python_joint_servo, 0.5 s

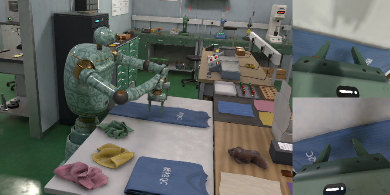R joints 78 19 -64 86 114 -132 16, 546 -94 872, 0 1 -100, -100 0 0, 69. L joints 84 31 -72 93 119 -124 12, 534 146 884, -1 0 -100, 100 -1 -1, 68. Torso joints 251. Base. Camera 889 -1843 1599, -22 92 -34, 97 25 5
right.servo_j([1.355, 0.338, -1.110, 1.497, 1.992, -2.303, 0.284])
right.gripper.move(0.069)
left.servo_j([1.470, 0.534, -1.259, 1.623, 2.077, -2.156, 0.204])
left.gripper.move(0.068)
torso.move(0.251)
base.move(0.000, 0.000, 0.000)

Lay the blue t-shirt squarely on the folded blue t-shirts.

right.servo_j([1.263, 0.317, -1.093, 1.467, 1.849, -2.230, 0.198])
left.servo_j([1.349, 0.424, -1.235, 1.515, 1.891, -2.085, 0.139])
